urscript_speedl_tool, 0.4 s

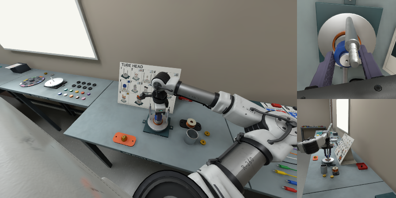R 54 449 351, 1 100 0, -5 0 100, 41. Base. Camera 545, 0 68 74, 100 0 0

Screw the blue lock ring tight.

speedl(in_tool([-0.002, 0.006, 0.000, -0.01, 0.02, 2.11]), a=5)
rq_move(181)
set_base([0.000, 0.000, 0.000])
